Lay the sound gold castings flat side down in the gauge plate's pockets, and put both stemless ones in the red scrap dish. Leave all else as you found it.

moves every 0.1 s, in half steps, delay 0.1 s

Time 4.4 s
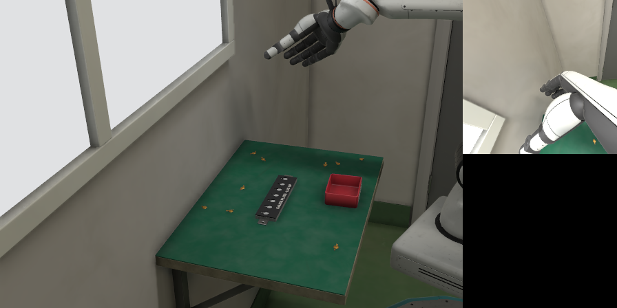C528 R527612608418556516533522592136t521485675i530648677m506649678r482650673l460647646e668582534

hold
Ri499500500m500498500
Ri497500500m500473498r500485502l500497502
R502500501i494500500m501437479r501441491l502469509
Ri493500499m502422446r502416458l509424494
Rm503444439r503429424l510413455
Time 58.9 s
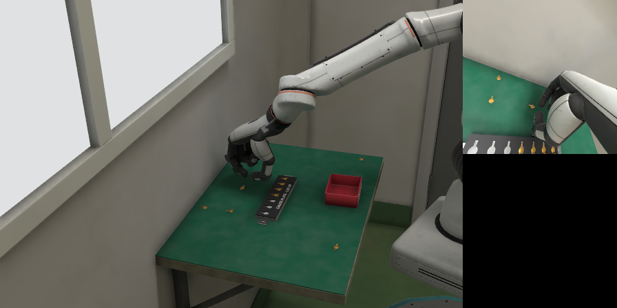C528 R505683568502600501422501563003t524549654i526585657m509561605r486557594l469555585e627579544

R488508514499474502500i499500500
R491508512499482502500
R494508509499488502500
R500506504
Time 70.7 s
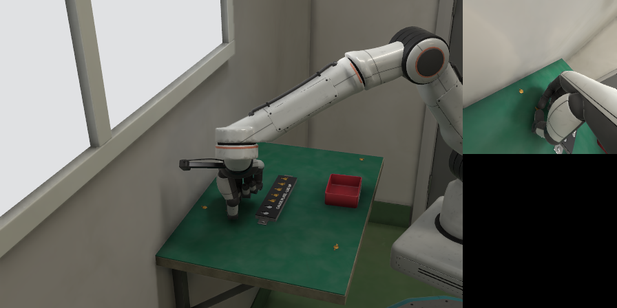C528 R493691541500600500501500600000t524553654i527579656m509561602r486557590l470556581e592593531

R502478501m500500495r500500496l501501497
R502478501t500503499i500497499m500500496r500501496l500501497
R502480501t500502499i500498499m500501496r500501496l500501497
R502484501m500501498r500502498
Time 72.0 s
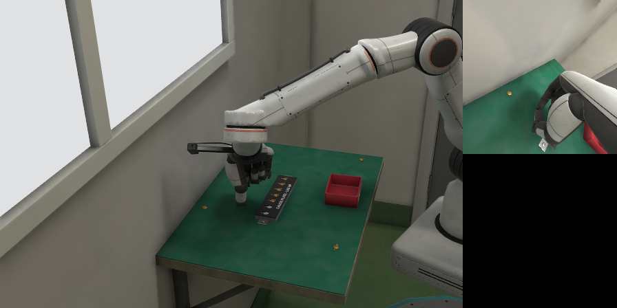C528 R501683541499600500506500600000t524553655i526579657m509562595r485559585l469557577e600589532

R574508498501512498500t500504499m500501499r500500499l501501499
R552516499501510498500t501504498i501495497m500501497r500501497l500501498
R529518499t501505498m500501496r500501496l500501497
R513510499499502497500i501494497m500500496l500501497
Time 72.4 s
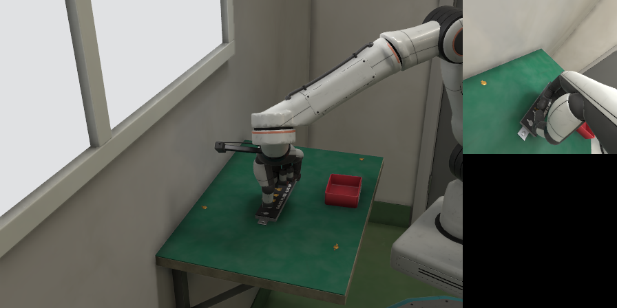C528 R516684541498600500515500599000t524553655i526578657m509563594r486560584l469558576e610584534

Rt501504498i501496498m500500497r500501497
Rt500503499i500498499m500500501r499500500l501500500
Rm500500503r500499502l501499502
R501500503m500499504r500499503l501499503
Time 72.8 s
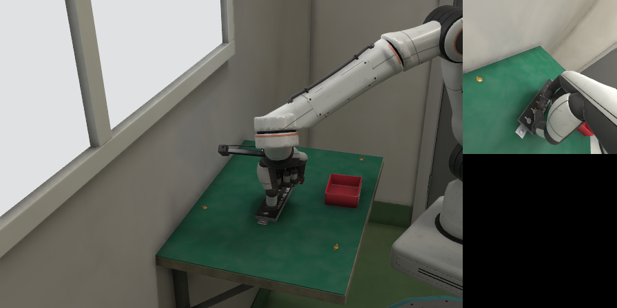C528 R518686540499600500516500599000t524553655i526578656m509563590r486560581l469559573e610584534

R499508502501502498500m500499503r500499503l501499503
R497514501
R497512501
R499506502
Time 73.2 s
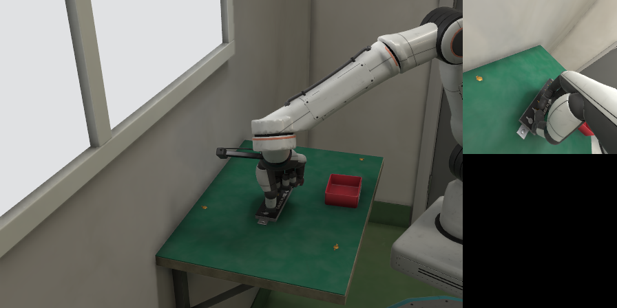C528 R517688540500600500516500599000t524553655i526578656m509562595r486559584l469557577e608585533

R502502501
hold
Rm500500502r500500501l501500501
hold
Rt500502499m500500501
Rt500501500i500499500m500500499r500500499l500500499
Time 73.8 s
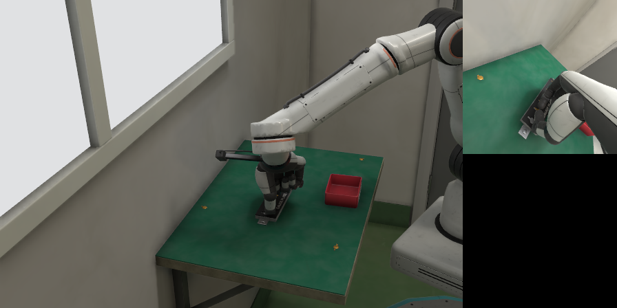C528 R517688541500600500516500599000t524553655i526578656m509562596r486559586l470557578e607585533

Rt500499500i500501500
Rt500498500i500502500
Rt500497500i500503500
Rt500495500i499505500m500500502r500499502l501500502
hold
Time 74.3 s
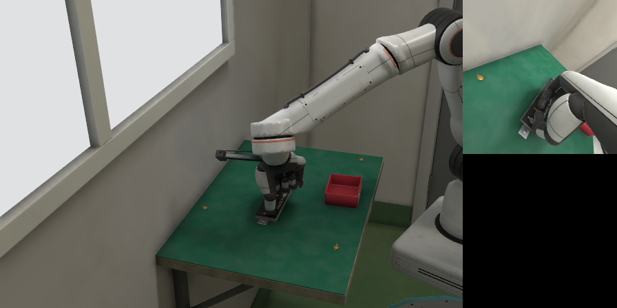C528 R517688541500600500516500599000t524551655i526581656m509562595r486559585l469557577e608585533

Rt500497500
Rt500498500
Rt500499500
Rt500501500
Rt500501500
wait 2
R502490501
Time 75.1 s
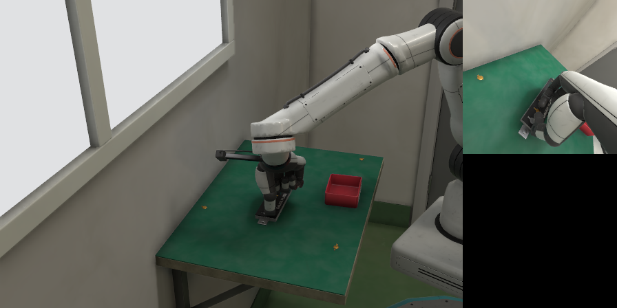C528 R517688541500600500516500599004t524548655i525584656m510562597r486558587l469557579e608585533

R503482499i500501500
R507478492500492500500m500500503r500500503l500499502
R516480487500482500500l501499503
R524482477500472500500m499500503r500500503l501499504
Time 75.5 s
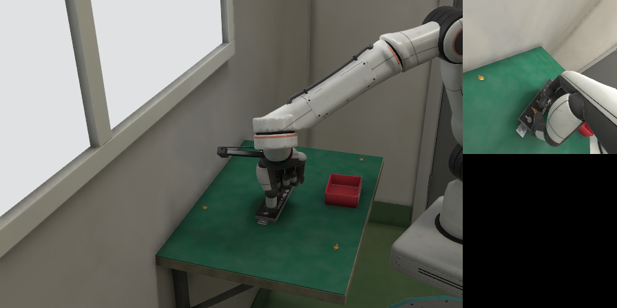C528 R518685539500600500512500599004t524548655i525585656m510562599r486558588l469556580e609584533

R528486473500466500500m499500503r500500503
R530490469500464500500m499500503r500500503l500500503
R532492470500464500500t501501499m500500503
R532494470499464502500m500500503r500499502
